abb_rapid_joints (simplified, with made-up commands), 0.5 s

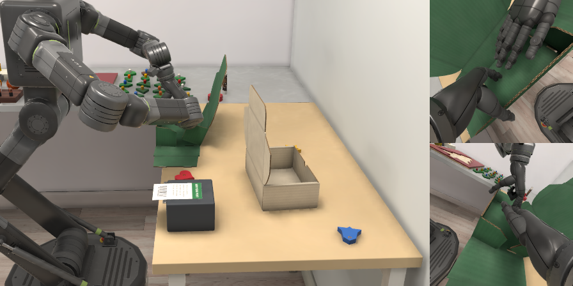R joints 63 47 -87 94 124 -46 -63, 390 -87 814, -19 28 -94, 10 96 27, 28, tips 55 104 74, 27 140 101, 4 154 102, -18 145 97, -40 123 85. L joints 58 32 -76 117 45 -90 65, 366 61 833, -31 8 -95, -92 24 31, 94, tips 15 7 124, 23 -103 125, 6 -102 124, -10 -41 62, -21 -40 57. Torso joints 297. Base. Camera 429 -1575 1455, 5 91 -40, 100 -5 1
T_ROB_R: MoveAbsJ [62.9,46.8,-86.8,93.5,123.7,-46.0,-62.7], v10, fine, tool0;
T_ROB_R: g_MoveTo 28.1;
T_ROB_R: Set_thumb [55.3,103.7,74.2];
T_ROB_R: Set_index [26.5,140.2,101.1];
T_ROB_R: Set_middle [4.4,153.5,102.0];
T_ROB_R: Set_ring [-17.7,145.0,97.2];
T_ROB_R: Set_little [-40.0,123.1,84.8];
T_ROB_L: MoveAbsJ [58.3,31.7,-76.4,117.2,45.3,-89.9,64.6], v10, fine, tool0;
T_ROB_L: g_MoveTo 93.9;
T_ROB_L: Set_thumb [15.0,6.6,124.1];
T_ROB_L: Set_index [23.3,-102.7,125.2];
T_ROB_L: Set_middle [6.1,-101.9,124.1];
T_ROB_L: Set_ring [-9.6,-40.6,62.4];
T_ROB_L: Set_little [-21.5,-39.8,56.6];
Set_torso [296.6];
Set_base [0.0,0.0,0.0];

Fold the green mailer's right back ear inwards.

T_ROB_R: MoveAbsJ [66.0,48.9,-93.6,101.0,112.2,-37.5,-46.9], v60, fine, tool0;
T_ROB_R: g_MoveTo 28.6;
T_ROB_R: Set_thumb [55.7,103.4,74.7];
T_ROB_R: Set_index [26.6,143.0,97.3];
T_ROB_R: Set_middle [4.0,153.1,102.8];
T_ROB_R: Set_ring [-17.6,144.7,97.5];
T_ROB_R: Set_little [-40.0,122.6,85.6];
T_ROB_L: MoveAbsJ [57.9,31.6,-76.6,115.9,46.5,-89.6,63.9], v20, fine, tool0;
T_ROB_L: g_MoveTo 77.4;
T_ROB_L: Set_thumb [14.8,0.9,125.1];
T_ROB_L: Set_index [23.3,-101.9,125.1];
T_ROB_L: Set_middle [6.0,-102.7,125.0];
T_ROB_L: Set_little [-20.6,-39.6,56.2];
Set_base [0.0,0.1,0.0];
